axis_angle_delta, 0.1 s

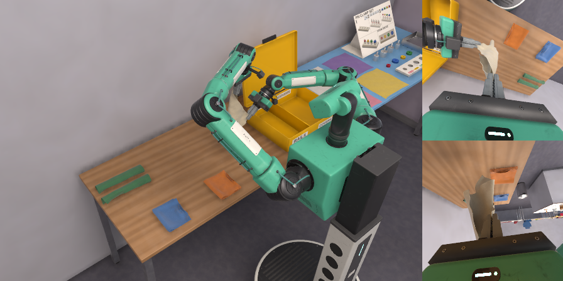R 549 -6 286, 1 79 -62, -100 -3 -5, 2. L 553 71 466, 16 3 -99, -20 98 0, 2. Base. Camera -554 1061 1519, 59 -45 -67, -62 -79 -1

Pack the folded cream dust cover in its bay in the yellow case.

right position: -0.1 -0.6 0.1; rotation: -1.00 0.00 0.00 2.6; gripper: 0.0
left position: -0.2 0.3 -0.4; rotation: 0.00 0.11 -0.99 7.6; gripper: 0.0
base: 0.0 0.0 0.0
